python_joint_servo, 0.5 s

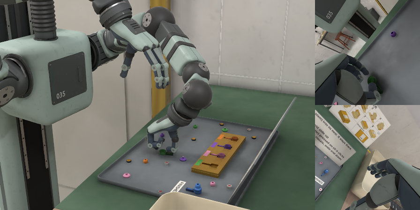R joints 154 27 57 84 72 -26 -36, 529 -190 278, 0 0 -100, 100 0 0, 81, tips 13 -10 103, 18 89 104, 3 90 105, -11 90 102. L joints 119 -9 27 65 -25 -87 -119, 452 -7 12, 0 0 -100, 99 17 0, 11, tips 14 -22 90, 14 -56 92, 5 -36 62, -8 -34 55. Torso joints 518. Base. Camera 1019 -879 549, -52 78 -36, 84 55 -1
right.servo_j([2.681, 0.464, 0.998, 1.463, 1.264, -0.446, -0.622])
right.gripper.move(0.081)
right.move_thumb(0.013, -0.010, 0.103)
right.move_index(0.018, 0.089, 0.104)
right.move_middle(0.003, 0.090, 0.105)
right.move_ring(-0.011, 0.090, 0.102)
left.servo_j([2.081, -0.150, 0.464, 1.132, -0.442, -1.515, -2.084])
left.gripper.move(0.011)
left.move_thumb(0.014, -0.022, 0.090)
left.move_index(0.014, -0.056, 0.092)
left.move_middle(0.005, -0.036, 0.062)
left.move_ring(-0.008, -0.034, 0.055)
torso.move(0.518)
base.move(0.000, 0.000, 0.000)

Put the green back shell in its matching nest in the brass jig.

left.servo_j([2.077, -0.152, 0.461, 1.130, -0.443, -1.511, -2.086])
left.gripper.move(0.009)
left.move_thumb(0.014, -0.023, 0.091)
left.move_index(0.015, -0.053, 0.092)
left.move_middle(0.005, -0.037, 0.063)
